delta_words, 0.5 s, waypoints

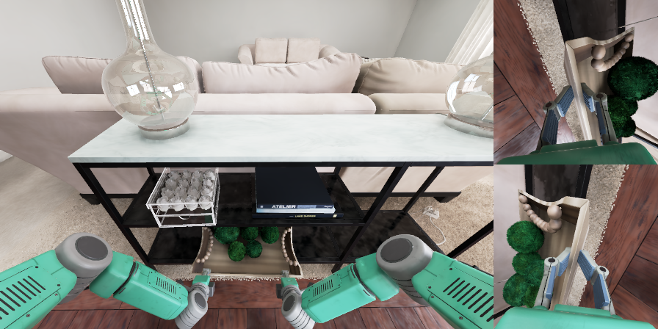R 154 818 322, 1 69 73, -1 73 -69, 9. L -164 816 328, 1 69 72, 1 -72 69, 9. Base. Head 0 36. Camera 895, 0 59 80, 100 0 0

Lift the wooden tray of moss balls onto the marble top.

R up 2 tipaway 1 close 9 L up 2 tipaway 2 close 9 B413499499
